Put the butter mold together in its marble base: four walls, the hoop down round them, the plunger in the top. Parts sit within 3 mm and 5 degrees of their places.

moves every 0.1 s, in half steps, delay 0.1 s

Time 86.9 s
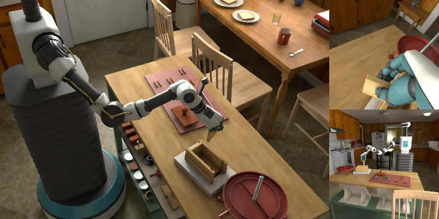C543 R553755498518594528580502440008t515533625i524556626m506557626r490541558l478541553e446736499

R504478393500526500500
R503484394498526499500
R501498403498522499500
R500514418498520499500
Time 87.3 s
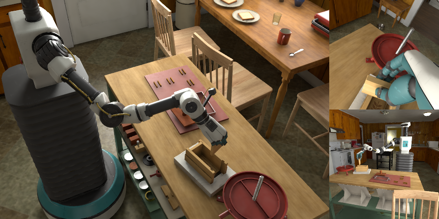C543 R554752476523594525569503427008t514533625i524556626m506557627r490542557l478541553e448729492

R499528448498512499500
R498532477498506499500
R497520495
R496506502
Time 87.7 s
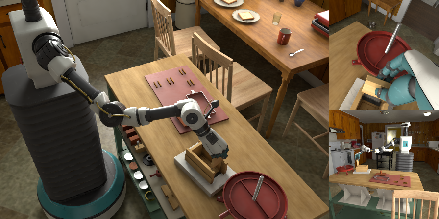C543 R555758466525594523563502422008t514533625i524556626m506557627r490542557l478541553e448727490

hold
hold
hold
R497498500497508500500
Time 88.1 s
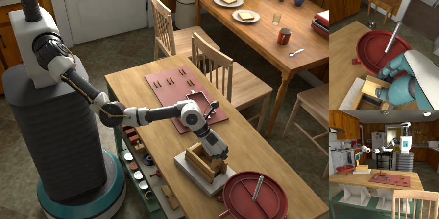C543 R555758466525594522563502422008t514533625i524556626m506557627r490542557l478541553e448727491

R497500500494512501500t502509497i499496498m500495497
R497502503497510500500
R497502503
R496506502
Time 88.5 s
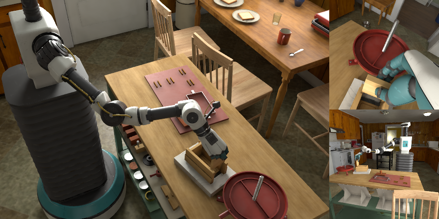C543 R555759466526595519558501419008t515533625i524556625m507556626r490542557l478541553e449728493

R496508502
R494510501
R496510502
hold
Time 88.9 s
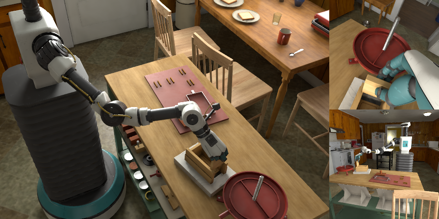C543 R555762466526595519558501419008t515533625i524556625m507557626r490542557l478541553e449729493

R496500502
hold
hold
hold
hold
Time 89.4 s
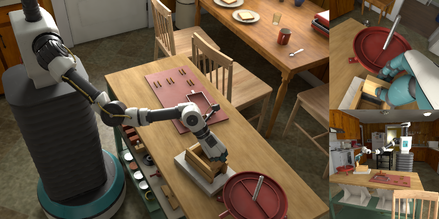C543 R555763466526595519558501419008t515533625i524556625m507556626r490542557l478541553e448729493

R496492502
hold
hold
R494496501
hold
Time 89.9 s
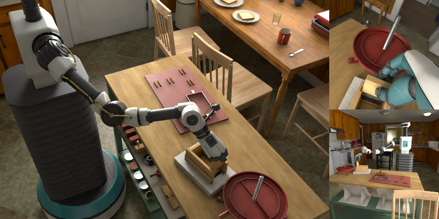C543 R555763466526595519558501419008t515533625i524556625m507556626r490542557l478541553e448729493

hold
hold
R496508502
R496522502
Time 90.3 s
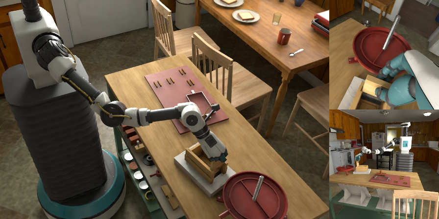C543 R555763466526595519558501419008t515533625i524556625m507556626r490542557l478541553e448729493

R496534502
R497538500
R496542502
R496542502
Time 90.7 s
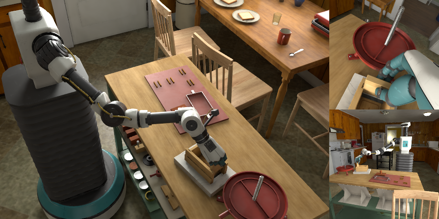C543 R555771466525595519558501419008t515533625i524556625m507557626r490542557l478541553e448731495

R496534502
R496524502
R496518502
R496516502
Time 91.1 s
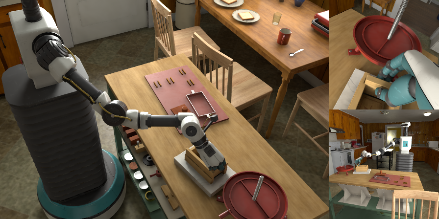C543 R555778466526595519558501419008t515533625i524556625m507557626r490542557l478541553e448732497

R496514502
R496514502
R496508502
hold
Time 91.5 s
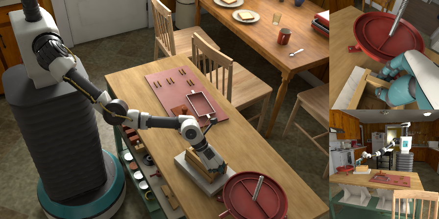C543 R555782466526595519558501419008t515533625i524556625m507557626r490542557l478541553e449733499

Rt502510497
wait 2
Rt501505499i499498499m500498499
R496492502t500499500i500499500m500499500
Rt500498500i500502500m500502500
Rt500496500i500504500m500504500
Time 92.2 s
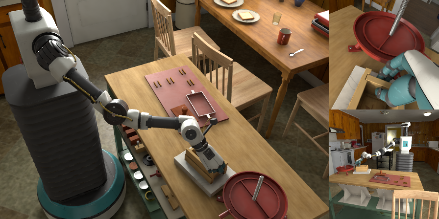C543 R555782466526595519558501419010t515532625i524557626m507558626r490542557l478541553e449733499

Rt500490499i501512499m500512499r500500502l500500502
Rt500480500i500522500m500522499
Rt500471500i500529500m500526500r500499506l501497503
Rt500467499i499534500m499533500r500500504l501498503
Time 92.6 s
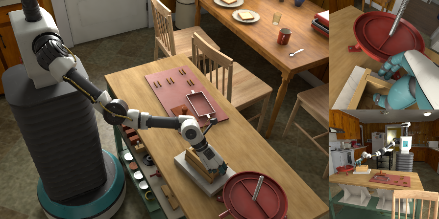C543 R555782466526595519558501419043t515517625i525575625m507575625r490542559l478541554e449733499

Rt500476498m499526499r500501503l500499504
Rm500516499r500500502
Ri500504499l500500502
hold
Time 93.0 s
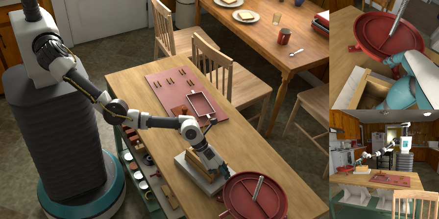C543 R555782466526595519558501419096t515488623i524604625m507606625r490541564l478539559e449733499

Rr500499501
hold
Rr500499501
Rr500500501
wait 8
R496484502
R496464502
R494446513499496502500
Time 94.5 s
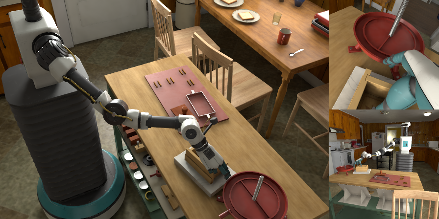C543 R555781466526595519558501419096t515488623i524604625m507606625r490540566l478539559e449733499

R493442538496488505500
R493454569494478508500
R493474595492470509500
R493492610491466511500
